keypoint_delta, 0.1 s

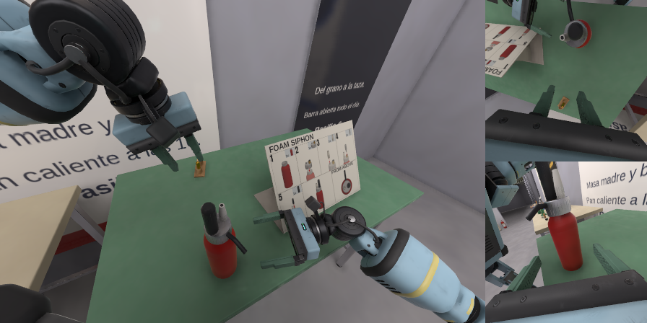R 47 402 205, -98 19 -9, -10 0 100, 100. L -116 196 266, 15 95 28, -91 24 -33, 43. Base. Head 12 37. Camera 522, 0 60 80, 100 0 0

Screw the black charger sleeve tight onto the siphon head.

R501498501500501499499501499 L480500515523504494495482542 B500500500 E499500
